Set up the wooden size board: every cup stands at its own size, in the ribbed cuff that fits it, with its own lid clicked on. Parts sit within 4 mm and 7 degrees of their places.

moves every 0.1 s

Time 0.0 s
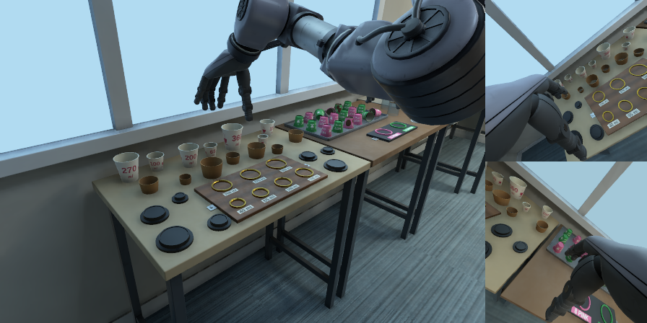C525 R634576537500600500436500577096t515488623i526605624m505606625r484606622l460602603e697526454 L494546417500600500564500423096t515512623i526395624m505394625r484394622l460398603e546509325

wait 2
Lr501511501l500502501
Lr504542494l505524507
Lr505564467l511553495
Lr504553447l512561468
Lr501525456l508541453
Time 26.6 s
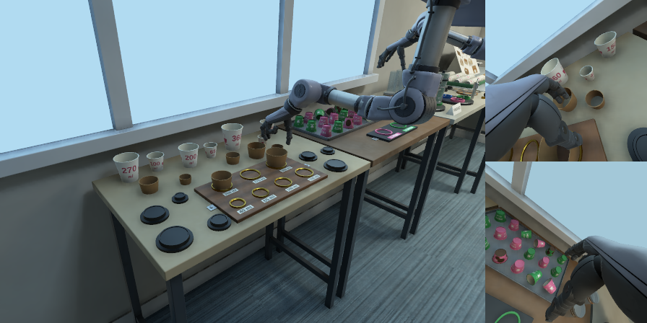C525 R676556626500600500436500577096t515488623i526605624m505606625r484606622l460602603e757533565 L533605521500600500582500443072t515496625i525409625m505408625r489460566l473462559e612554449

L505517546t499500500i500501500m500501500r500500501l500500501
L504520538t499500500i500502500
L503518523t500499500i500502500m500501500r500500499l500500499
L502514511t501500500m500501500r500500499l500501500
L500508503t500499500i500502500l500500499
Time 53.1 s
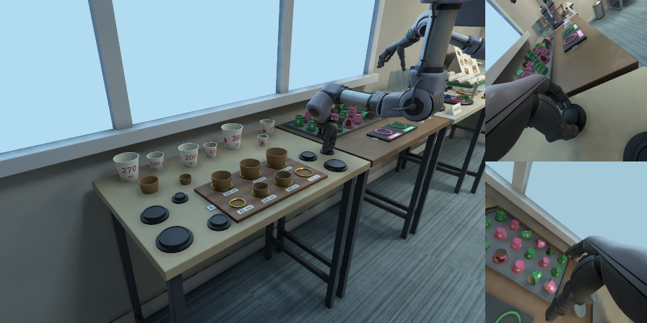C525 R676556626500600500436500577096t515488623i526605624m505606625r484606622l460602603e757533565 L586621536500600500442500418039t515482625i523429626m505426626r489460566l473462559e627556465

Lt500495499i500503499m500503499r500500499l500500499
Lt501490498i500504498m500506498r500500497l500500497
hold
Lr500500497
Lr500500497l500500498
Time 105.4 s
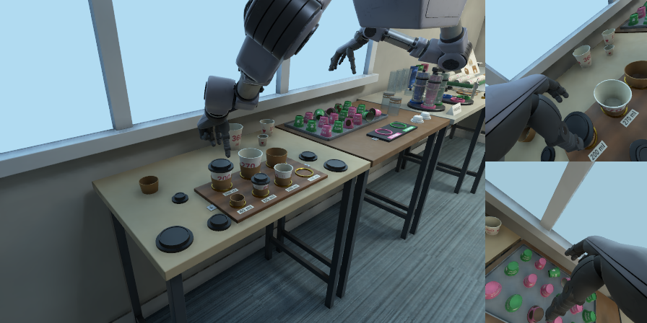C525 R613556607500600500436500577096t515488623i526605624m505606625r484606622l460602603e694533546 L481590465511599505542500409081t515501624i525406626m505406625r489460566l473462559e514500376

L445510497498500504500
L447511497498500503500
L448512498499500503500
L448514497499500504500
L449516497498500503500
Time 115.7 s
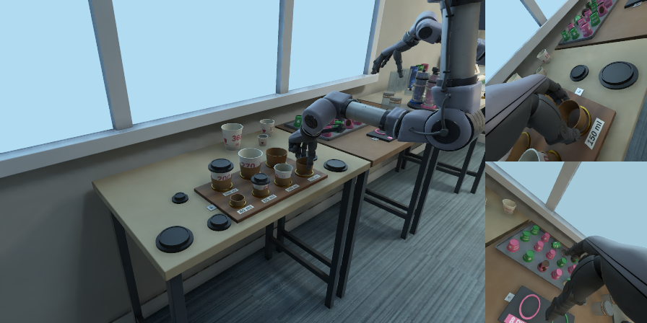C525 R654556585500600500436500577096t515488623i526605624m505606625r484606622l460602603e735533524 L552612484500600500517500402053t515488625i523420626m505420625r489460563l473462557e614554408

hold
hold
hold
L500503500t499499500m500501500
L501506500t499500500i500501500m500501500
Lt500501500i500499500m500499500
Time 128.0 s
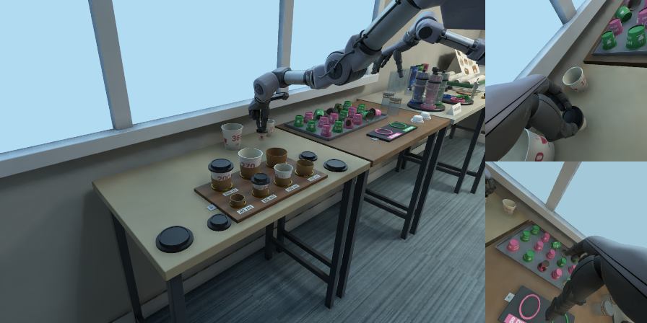C525 R654556585500600500436500577096t515488623i526605624m505606625r484606622l460602603e735533524 L520606556501600500517500401030t515478625i522436624m505430626r488458556l472460551e573532475

L499492498500499500500
L498484494500497500500
L497477483500495500500
L495474470500493500500
L492475458500491500500
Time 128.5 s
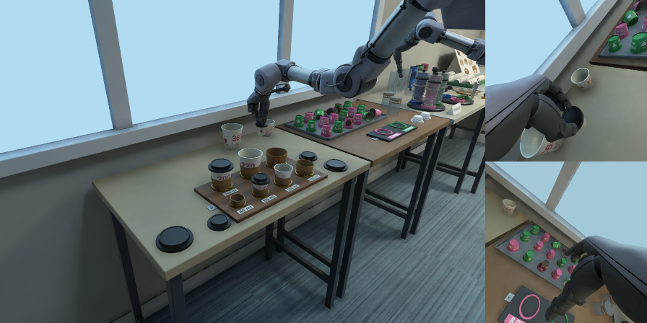C525 R654556585500600500436500577096t515488623i526605624m505606625r484606622l460602603e735533524 L519595547500600500526500403030t515478625i522436624m505430626r488458556l472460551e578539468

L490477451500491500500
L489481448499491499500
L489484447499491499500
L489487446500490500500
L489489444500490500500
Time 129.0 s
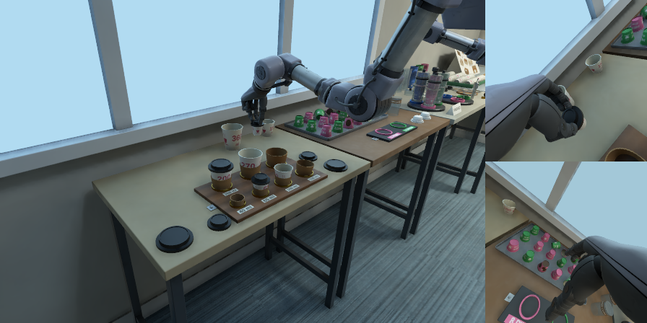C525 R654556585500600500436500577096t515488623i526605624m505606625r484606622l460602603e735533524 L513586519500600501542500409030t515478625i522436624m505430626r488458556l472460551e581550447

L489492445499491499500
L488493446499491500500
L488494445500490500500
L489496444500490500500
L489498445499491500500
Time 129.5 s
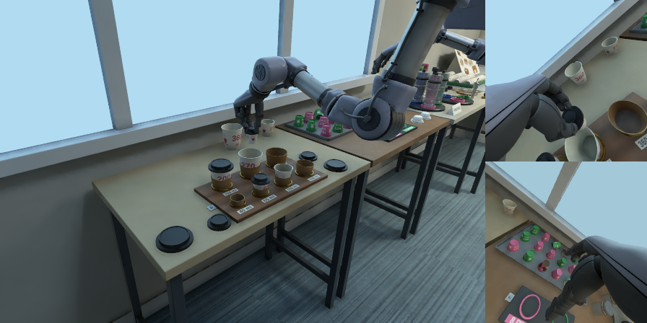C525 R654556585500600500436500577096t515488623i526605624m505606625r484606622l460602603e735533524 L506583489500600500558500418030t515478625i522436624m505430626r488458556l472460551e577553417

L488500445499491500500
L488502445500491500500
L489504444500490500500
L490507446500490500500
L489510448500491500500
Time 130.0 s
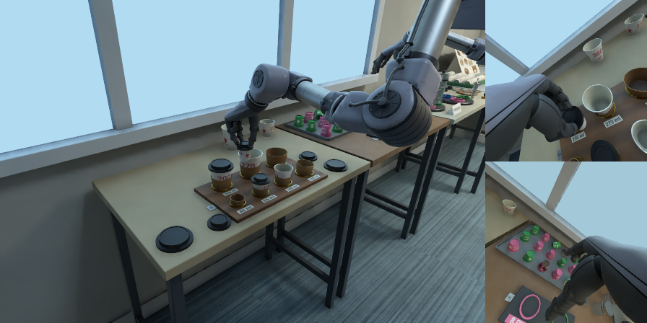C525 R654556585500600500436500577096t515488623i526605624m505606625r484606622l460602603e735533524 L500585460500600500571500430030t515478625i522436624m505430626r488458556l472460551e568539381

L489515447500491500500
L490520450500491500500
L492526460500491500500
L494530470500492500500
L497526483500495500500
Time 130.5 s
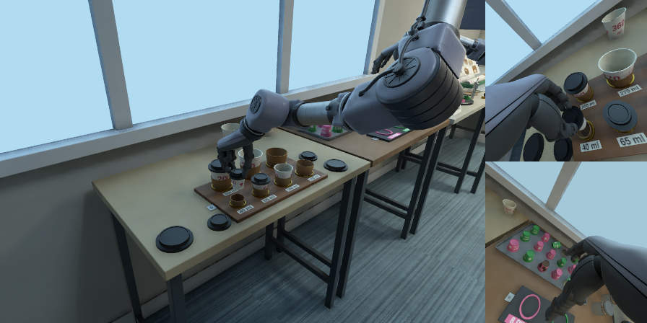C525 R654556585500600500436500577096t515488623i526605624m505606625r484606622l460602603e735533524 L496597439501600500581500441030t515478625i522436624m505430626r488458556l472460551e565524364

L499519492500497500500
L499510498
hold
hold
hold
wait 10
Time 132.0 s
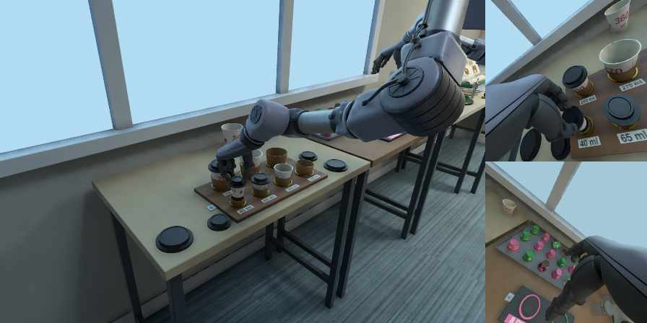C525 R654556585500600500436500577096t515488623i526605624m505606625r484606622l460602603e735533524 L496601438500600500582500442030t515478625i522436624m505430626r488458556l472460551e568528366

L500514500t501491498i500502500m500505498r500500501
L499526499t501497499i500496501m500500499r500501504l500501503
L500521500t501503500i501490501m500495500r500501505l501503506
L500509500t500505500i501488500m500494499r500503507l501502506
Lt500507500i501491500r500502507l500501505
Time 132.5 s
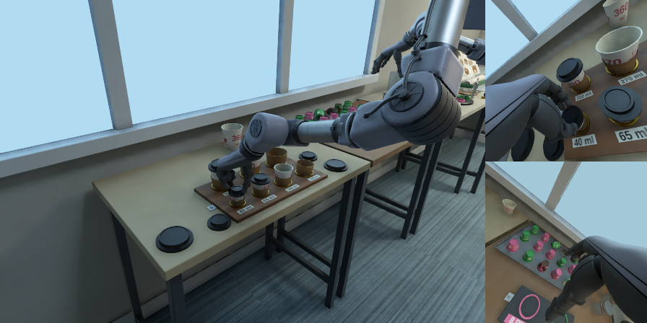C525 R654556585500600500436500577096t515488623i526605624m505606625r484606622l460602603e735533524 L495609438501600500582500442038t515479624i523427625m505426625r489459561l473463556e572534371

Lt500504500m500497500r500501505
L500499500i500499500l500500502
L500497500
hold
hold
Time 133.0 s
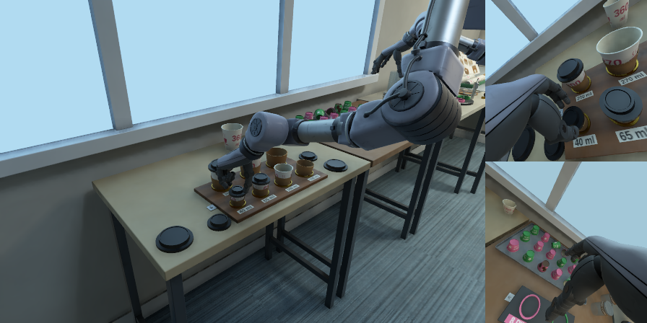C525 R654556585500600500436500577096t515488623i526605624m505606625r484606622l460602603e735533524 L495608437500600500582500442045t515484624i523423625m505423625r489460566l473463559e572533371

L500500500
hold
L499499498t500501500i500498500m500498500
L495492492500497500500t500505500i500495500m500495500
L490487483500494500500t500508500i501492500m500492500
L482497471500490500500t500508500i501493500m500493500
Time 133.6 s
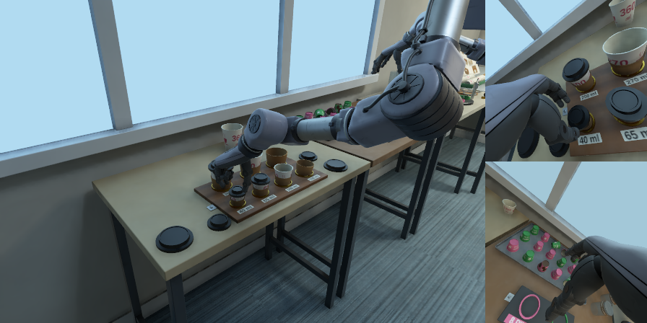C525 R654556585500600500436500577096t515488623i526605624m505606625r484606622l460602603e735533524 L493605434500600500584500446053t515487624i524419625m505419625r489460566l473463560e569529367

L478512462500487500500t500505500
L480522465500486500500
L485525474500488500500
L491522485499492501500
L496516493499496501500
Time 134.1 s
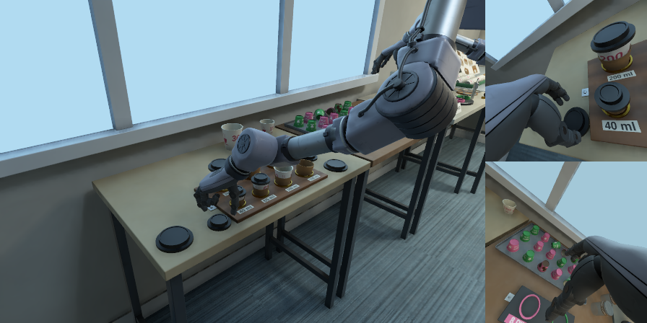C525 R654556585500600500436500577096t515488623i526605624m505606625r484606622l460602603e735533524 L484615419501600500593499465062t515492624i524415625m505415625r489460566l473463560e568531369

L498508498
hold
L500500500
hold
hold
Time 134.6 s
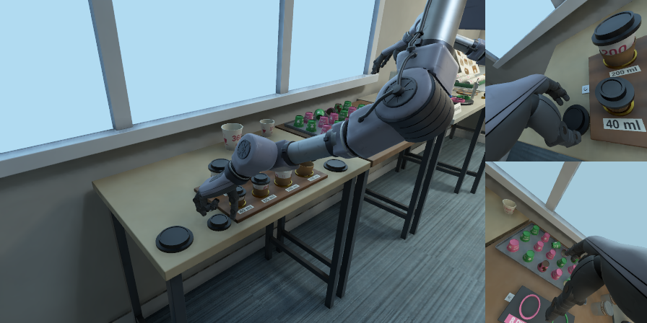C525 R654556585500600500436500577096t515488623i526605624m505606625r484606622l460602603e735533524 L484617418500600500594500466062t515492624i524415625m505415625r489460566l473463560e569532371

hold
L500507500t500497500i500502500m500502500
L501514500t500494500i499506500m500505500
L501513500t500491500i499509500m500509500
Lt500489500i499511500m500511500
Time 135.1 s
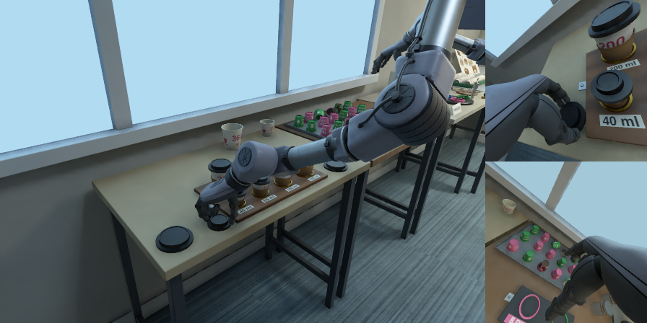C525 R654556585500600500436500577096t515488623i526605624m505606625r484606622l460602603e735533524 L484621418500600500594500466049t515486624i523422625m505421626r489460566l473463560e570535374

L499501499t500489500i499511500m500511500
Lt500502500i499511500m500501500
Lt500499500i500501500m500502499
Lt501493499i500502499m500503498r500500499l500499499
Lt501489499i500502499m500504499r500500497l500500497
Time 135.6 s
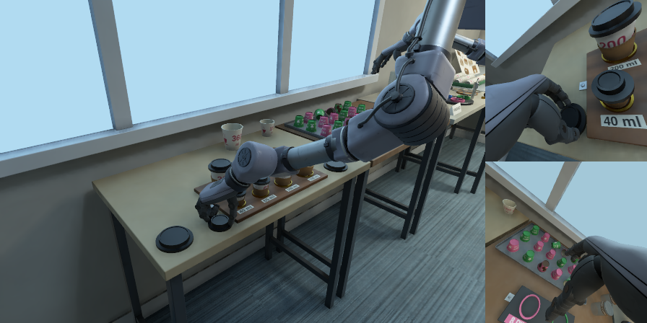C525 R654556585500600500436500577096t515488623i526605624m505606625r484606622l460602603e735533524 L484621418500600500594500466046t515486625i523427625m505423625r489460565l473462559e570535374

hold
Lm500505499r500500497l500500497
Lr500500497l500500498
L500499500l500500498
L500491500r500500497l500500498
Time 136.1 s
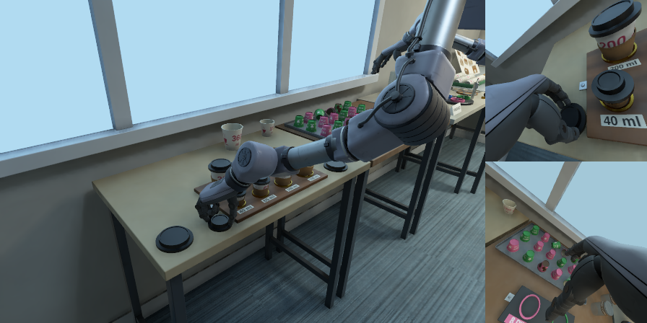C525 R654556585500600500436500577096t515488623i526605624m505606625r484606622l460602603e735533524 L484621418500600500594500466046t515486625i523426625m505423625r489460561l473463555e570535374

L500480500
L500466501r500499497l500499498
L503458504
L513459516
L524467528r500499498l500499498
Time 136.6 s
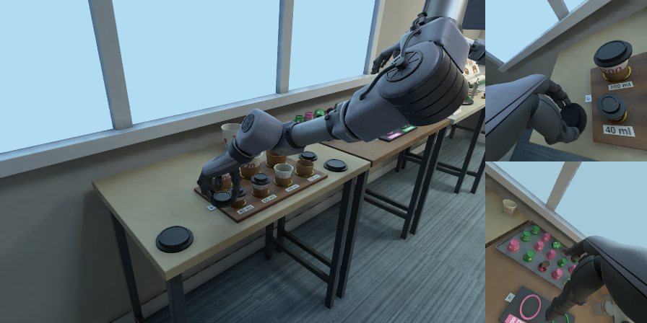C525 R653556585500600500436500577096t515488623i526605624m505606625r484606622l460602603e735533524 L487602422500600500594500466046t515486625i523426626m505423625r488459558l473462553e565522362

L533476536
L535483539
L535488539r500498499l500499499
L536491541
L536494541
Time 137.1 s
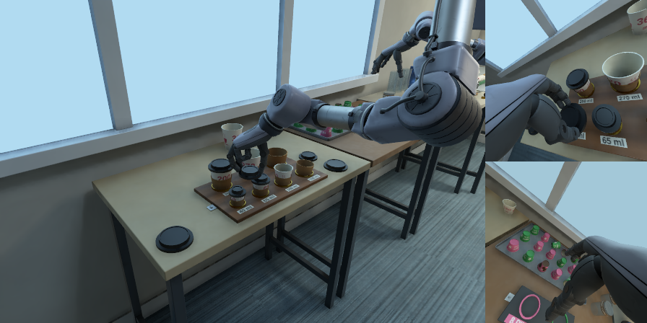C525 R654556585500600500436500577096t515488623i526605624m505606625r484606622l460602603e735533524 L506594443500600500594500466046t515486625i523426626m505423625r488457555l472460551e577533368

L537497542
L537499542
L536501540
L532505536
L528509532
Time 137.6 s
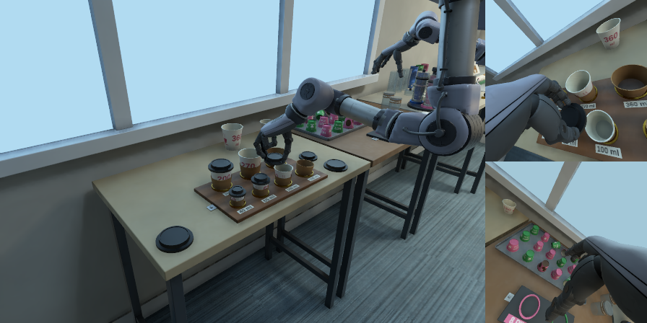C525 R654556585500600500436500577096t515488623i526605624m505606625r484606622l460602603e735533524 L525595463500600500594500466046t515486625i523426626m505423626r488457555l472460551e605552396

L519511521
L510510511
L503507503
L501503501
hold
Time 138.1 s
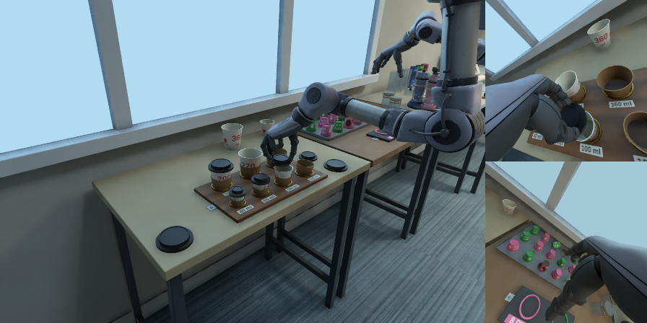C525 R654556585500600500436500577096t515488623i526605624m505606625r484606622l460602603e735533524 L529599468500600500594500466046t515486625i523426626m505423626r488457555l472460551e613553406

hold
hold
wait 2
L505506501
L510513501
L509513501
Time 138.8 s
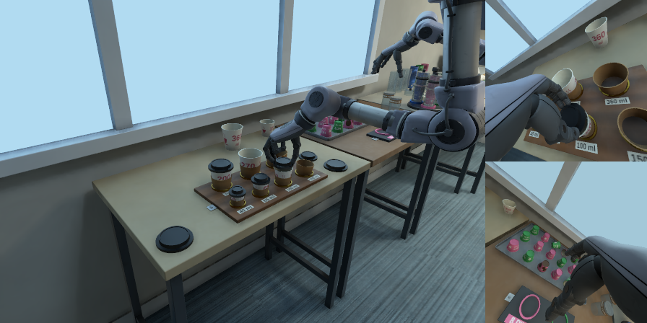C525 R654556585500600500436500577096t515488623i526605624m505606625r484606622l460602603e735533524 L532602468500600500594500466046t515486625i523426626m505423625r488457555l472460551e615553406

L503507500
L499504500
L499506500
L502510499
L504513497
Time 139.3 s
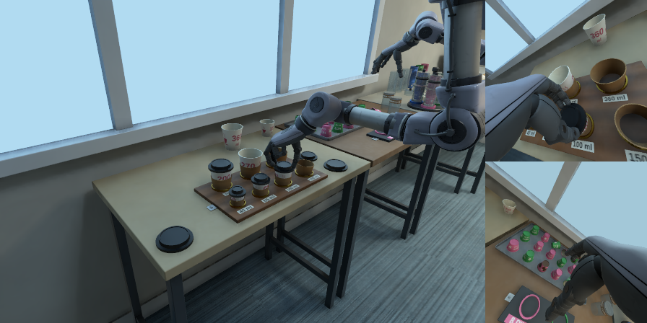C525 R653556585500600500436500577096t515488623i526605624m505606625r484606622l460602603e735533524 L532605468499600500594501466046t515486625i523427625m505423625r488457555l472460551e616553406

L506516496
L507519495
L508519494
L508517495
L504508497
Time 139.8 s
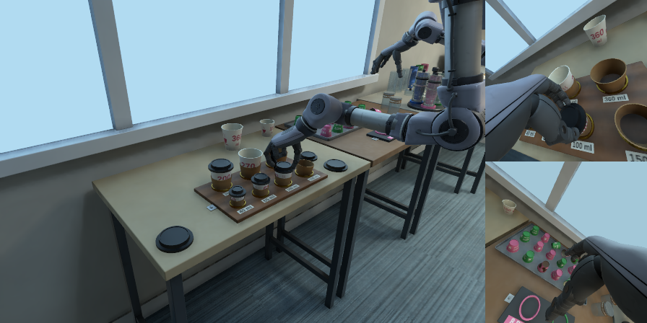C525 R653556585500600500436500577096t515488623i526605624m505606625r484606622l460602603e735533524 L532605468498600501594502466046t515486624i523426625m505423625r488457555l472460551e617553406

L501498500
L498490500
L496484500
L496483500
L498487500
